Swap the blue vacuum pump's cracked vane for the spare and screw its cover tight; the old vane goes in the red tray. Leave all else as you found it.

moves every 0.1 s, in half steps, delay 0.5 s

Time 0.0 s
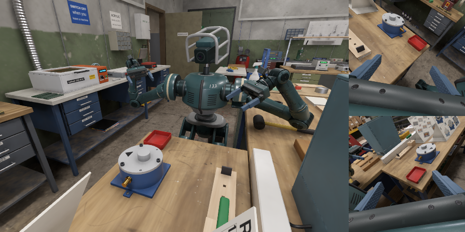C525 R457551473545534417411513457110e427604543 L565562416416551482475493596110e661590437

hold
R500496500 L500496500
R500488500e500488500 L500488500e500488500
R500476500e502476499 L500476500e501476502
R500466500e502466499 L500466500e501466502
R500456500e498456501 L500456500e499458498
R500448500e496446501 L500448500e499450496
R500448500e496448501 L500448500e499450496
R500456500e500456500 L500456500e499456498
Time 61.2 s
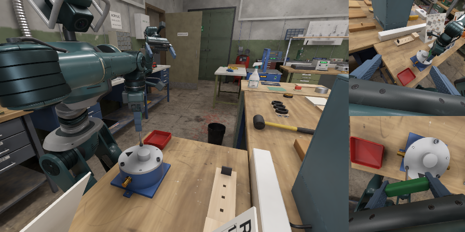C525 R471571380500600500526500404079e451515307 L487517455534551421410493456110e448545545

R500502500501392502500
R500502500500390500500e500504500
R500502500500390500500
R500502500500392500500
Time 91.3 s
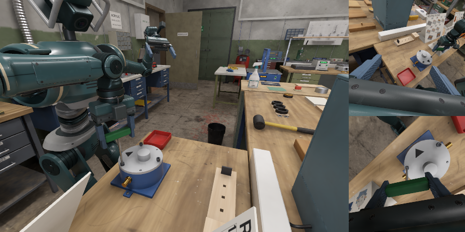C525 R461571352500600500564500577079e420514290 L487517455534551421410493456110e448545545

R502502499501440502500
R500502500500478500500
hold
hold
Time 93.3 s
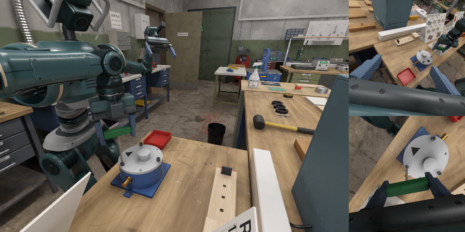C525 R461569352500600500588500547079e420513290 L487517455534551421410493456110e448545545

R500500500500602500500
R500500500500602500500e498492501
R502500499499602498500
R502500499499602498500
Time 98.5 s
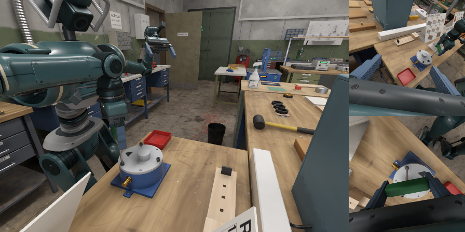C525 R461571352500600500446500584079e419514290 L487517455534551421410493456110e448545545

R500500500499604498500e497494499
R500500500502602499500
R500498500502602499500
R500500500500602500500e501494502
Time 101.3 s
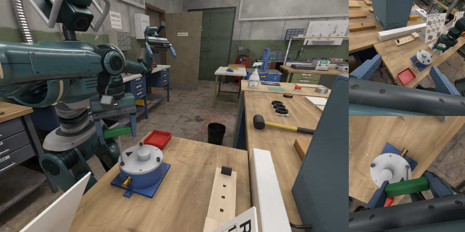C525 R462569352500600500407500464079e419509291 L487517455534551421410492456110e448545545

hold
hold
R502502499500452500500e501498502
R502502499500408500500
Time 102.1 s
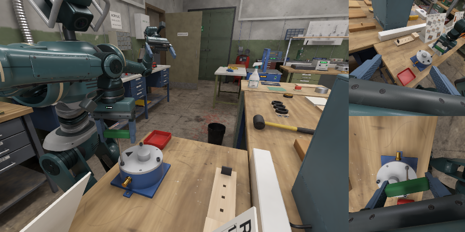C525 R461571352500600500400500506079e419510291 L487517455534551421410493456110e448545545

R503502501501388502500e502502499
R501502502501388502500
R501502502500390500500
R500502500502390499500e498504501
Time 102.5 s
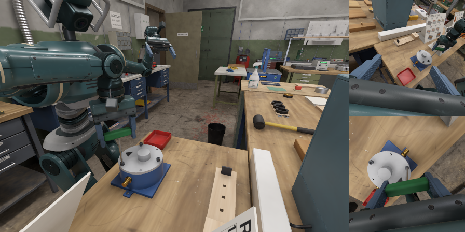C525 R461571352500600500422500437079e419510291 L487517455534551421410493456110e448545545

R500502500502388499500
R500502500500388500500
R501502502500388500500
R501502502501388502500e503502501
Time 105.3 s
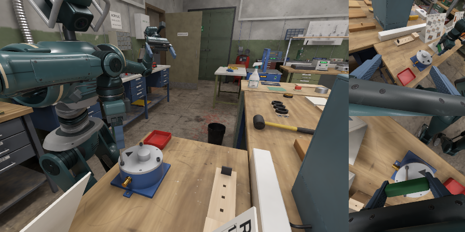C525 R461569352500600500458500591079e419514290 L487517455534551421410492456110e448545545

R501500502501602497500e499492503
R501500502499602498500
R500500500500602500500
R502500499500602500500
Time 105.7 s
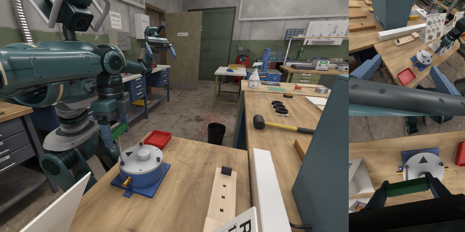C525 R461568352500600500531500595079e419513290 L487517455534551421410492456110e448545545

R502500499499602498500e497492499
R500500500499604498500
R500498500502604499500
R500500500502602499500
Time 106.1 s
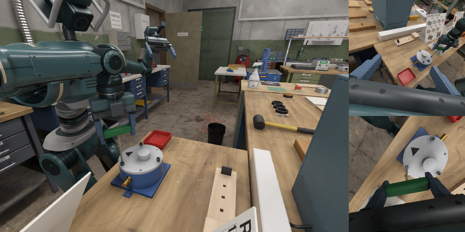C525 R461568353500600500588500547079e419512290 L487517455534551421410493456110e447545545

R502500499500602500500e501494502
R500500500500602500500
R500498500499602498500
R500500500500602500500e502492504
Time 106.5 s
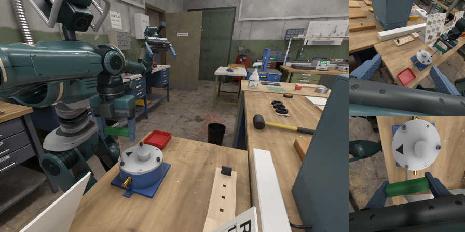C525 R461569352500600500596500472079e419511290 L487517455534551421410493456110e448545545

R500500500500602500500
R500500500500602500500
R499500498500602500500e499494503
R499500498500604500500
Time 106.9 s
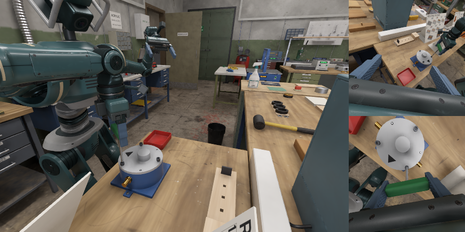C525 R462568352500600500550500413079e419510290 L487517455534551421410493456110e448545545

R500498500499604498500
R500500500499602498500
R500500500500602500500e498492501
R497502499500598500500
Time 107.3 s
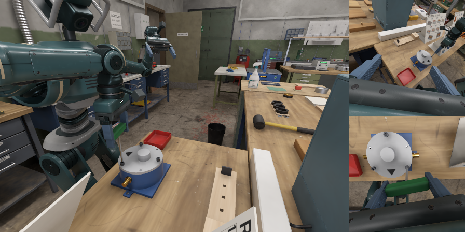C525 R462568352500600500476500403079e419509291 L487517455534551421410493456110e448545545

R500508500500576500500
R500514500500550500500
R500510500500524500500
R500504500500508500500
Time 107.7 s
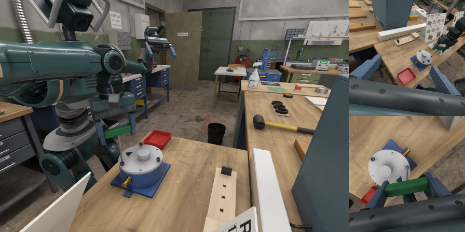C525 R462568352501600500415500447079e419509291 L487517455534551421410493456110e448545545

hold
hold
R500502500500454500500
R500502500500408500500e500500500
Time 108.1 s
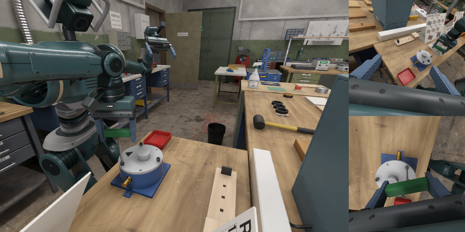C525 R461570352500600500400500502080e419508291 L487517455534551421410493456110e448545545

R502502499500390500500
R502502499500388500500
R502502499500388500500e500504500
R503502501500390500500
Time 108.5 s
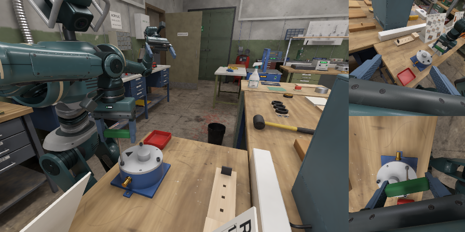C525 R461570352500600500400500506079e419508291 L487517455534551421410493456110e448545545

R503502501500390500500
R501502502500388500500
R500502500500388500500e500502500
R500502500500388500500
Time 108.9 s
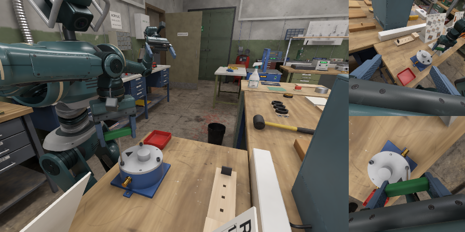C525 R461570352500600500422500437079e419509291 L487517455534551421410493456110e447545545

R501502502500388500500
R501502502500390500500e499502498
R500502500501390502500
R500502500501388502500
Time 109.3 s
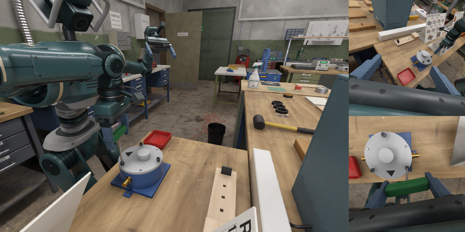C525 R461570352500600500493500400079e420510291 L487517455534551421410493456110e448545545

R500502500503388501500e497504499
R500502500502390499500
R500502500500390500500
R500502500500390500500
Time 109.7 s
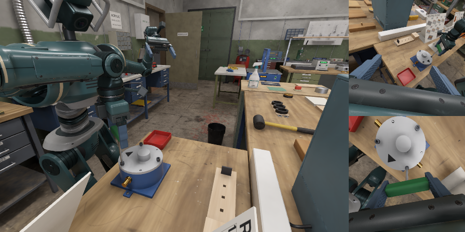C525 R461570353500600499568500427079e420510291 L487517455534551421410493456110e448545545

R500502500501390502500e497500497
R500502500501390502500
R500502500500390500500
R500502500500390500500
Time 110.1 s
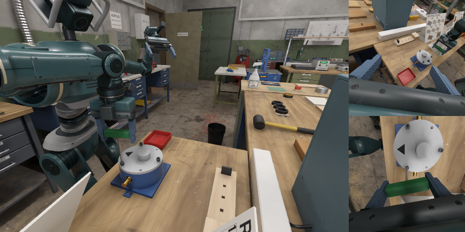C525 R461570352500600500600500500079e419511290 L487517455534551421410493456110e447545545

R500502500501390502500e499504498
R500502500501388502500
R500502500501388502500
R500502500500398500500e497502497
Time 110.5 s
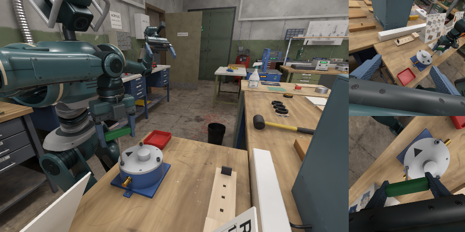C525 R461570352500600500569500573079e420512290 L487517455534551421410493456110e447545545

R500502500502436499500
hold
R500502500501496502500
hold
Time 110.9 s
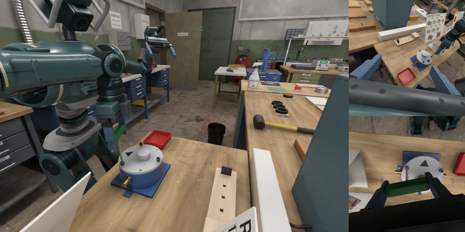C525 R461570352500600500483500599079e420514290 L487517455534551421410493456110e447545545

hold
R500496500500516500500
R500488500500538500500
R500488500500570500500
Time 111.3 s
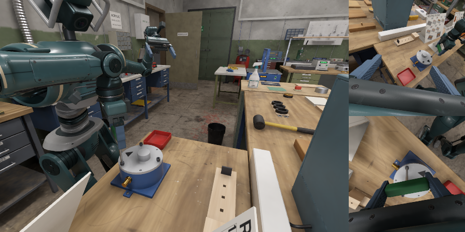C525 R461570352501600500448500585079e419513290 L487517455534551421410493456110e447545545

R501494502499596498500e500494500
R501498502499604498500
R501498502502602499500e499492503
R500500500502602499500
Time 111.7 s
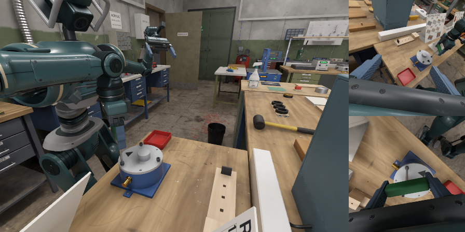C525 R461570352500600500451500587079e419513290 L487517455534551421410493456110e447545545

R500500500500602500500
R498500501500602500500
R500498500499602498500e498492501
R500500500499602498500
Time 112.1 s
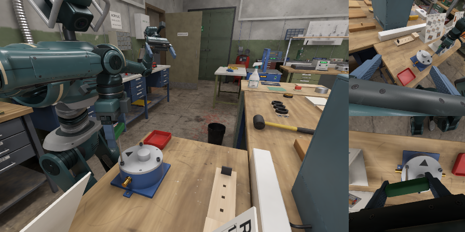C525 R461568352500600499512500599079e420512290 L487517455534551421410493456110e448545545

R501500502500602500500
R503500501502604499500e498494501
R502500499502604499500
R500500500500602500500
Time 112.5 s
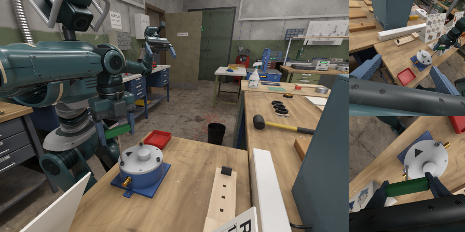C525 R461568353500600500578500563079e419512290 L487517455534551421410493456110e447545545

R500500500500602500500
R502498499499602498500e499490503
R500498500499602498500
R500500500500602500500
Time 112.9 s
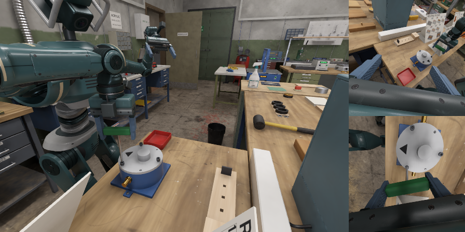C525 R461568353500600500600500491079e419510291 L487517455534551421410493456110e447545545

R500500500500602500500
R501500497500602500500e498492501
R499500498500602500500
R500500500500602500500
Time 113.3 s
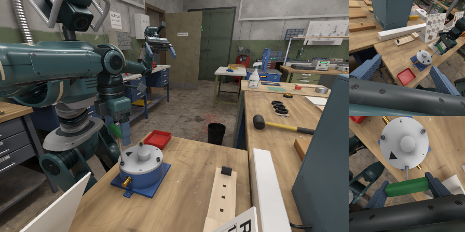C525 R462568352500600500565500424079e419509291 L487517455534551421410493456110e448545545

R500500500499602498500
R500500500499604498500e496490500
R500500500500604500500
R500498500500602500500
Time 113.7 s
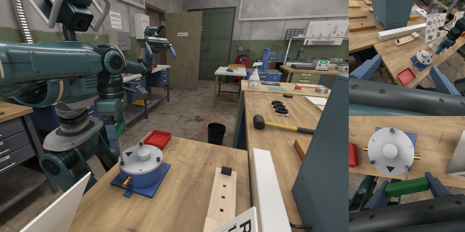C525 R462568352500600500495500400079e419508291 L487517455534551421410492456110e447545545

R499500498500598500500
R497508499500576500500
R497516499500550500500e500498500
R500512500500524500500 Le505504496
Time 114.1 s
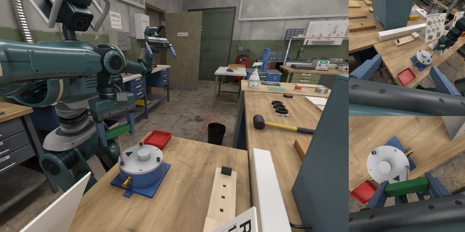C525 R462568352501600500427500432079e418507291 L487517455534551421410493456110e447545545

R500504500500508500500
hold
hold
R500502500500456500500
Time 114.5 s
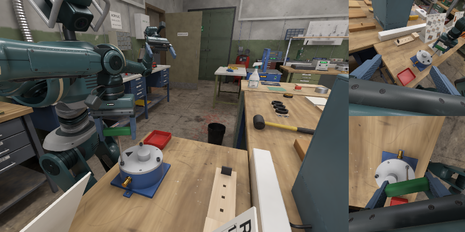C525 R461569352500600500400500494079e418507291 L487517455534551421410493456110e447545545

R503502501500412500500
R503502501501394502500e501504497
R503502501501392502500
R501502502500392500500
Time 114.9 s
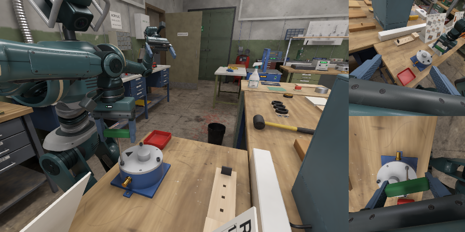C525 R461570352500600500400500506080e418507291 L487517455534551421410493456110e448545544

R500502500500392500500e499504498
R500502500502392499500
R500502500500392500500
R501502502500392500500e502502499
